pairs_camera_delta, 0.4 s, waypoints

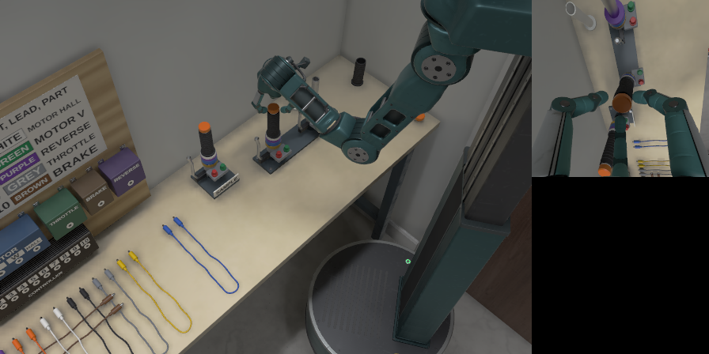R 21 -199 1472, -2 44 90, 3 90 -44, 42, tips 0 -30 152, 26 15 152, -25 15 152. Base. Camera 1338, -1 -57 -82

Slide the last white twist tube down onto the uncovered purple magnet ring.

position x=+9 y=-36 z=+10 rotation rx=-1.2 ry=+0.2 rz=-0.6 grip=+1 thumb thumb_x=+0 thumb_y=+0 thumb_z=+0 index index_x=+0 index_y=+0 index_z=+0 middle middle_x=+0 middle_y=+0 middle_z=+0 | base forward=+0 left=+0 turn_left=+0.0
